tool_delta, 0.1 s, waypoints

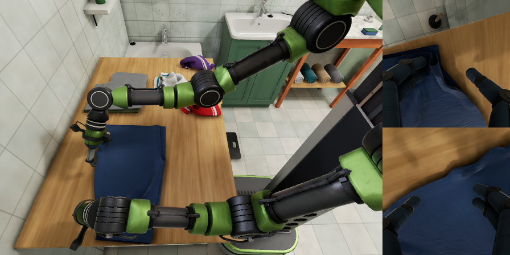R -327 652 387, -20 98 0, 17 4 99, 79, tips 0 -48 145, 12 47 147, -12 47 147. L -282 694 145, -23 97 -1, -92 -21 32, 60, tips 0 39 145, 12 -37 147, -12 -39 146. Base. Camera 1564, 3 78 62, 100 -3 0

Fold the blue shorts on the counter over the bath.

R487499499500496489501t500500500i500500500m500500500 L506516505499500500499t500500500i500499499m500500500 B500500500
